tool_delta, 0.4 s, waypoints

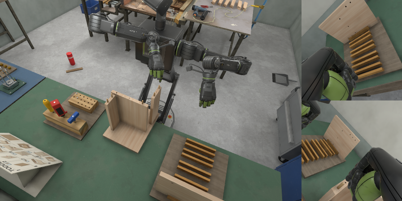R 84 633 669, 10 95 -31, 13 -32 -94, 0, tips 21 44 81, 17 47 124, 6 44 74, -10 40 67, -22 39 60. L 306 689 551, 10 100 -2, 17 0 99, 0, tips 21 -44 81, 18 -47 124, 6 -43 74, -9 -40 66, -22 -39 60. Base. Camera 1778, 4 77 64, 100 -6 0

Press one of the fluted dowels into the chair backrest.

R499499506497503503500t501501500i500501500m500500500r500500500l500499501 L501500499t500500500i500500500m501500500r500500500l500500500 B500500500
